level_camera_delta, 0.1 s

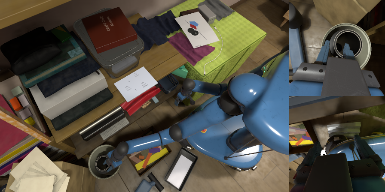R 271 1132 535, 0 100 0, 81 0 58, 94. L -232 1174 93, -51 79 -34, -56 0 83, 40. Camera 1514, 0 89 45, 100 0 0

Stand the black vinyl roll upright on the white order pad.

R500500500 L489521491500499500500
